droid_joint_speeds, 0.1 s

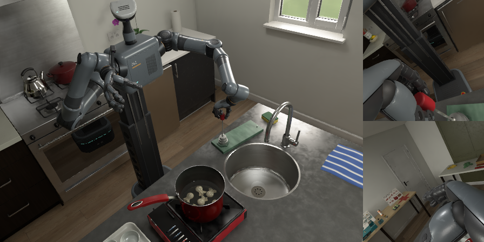R joints 14 68 40 127 -135 91 -74, 511 -381 1584, 89 25 -37, 29 -96 5, 96, tips 17 -13 122, 29 106 123, 6 107 125, -18 107 121. L joints 72 44 -75 76 116 -100 -122, 530 159 1141, -1 0 -100, 98 21 -1, 23, tips 16 -26 123, 25 -66 124, 6 -65 124, -13 -42 57. Torso joints 921. Base. Camera 1239 -838 2100, -57 54 -62, 75 66 -11

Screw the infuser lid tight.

[0.01, 0.01, 0.00, 0.01, 0.00, 0.01, 0.01, 0.00, 0.000, 0.000, 0.000, 0.000, 0.000, 0.000, 0.000, 0.000, 0.000, 0.000, 0.000, 0.000, 0.00, 0.02, 0.00, 0.02, 0.00, 0.00, 0.00, 0.66, 0.005, 0.033, 0.000, 0.006, -0.026, 0.000, 0.000, -0.037, 0.000, -0.002, 0.001, 0.026, 0.000, 0.000, 0.000, 0.00]
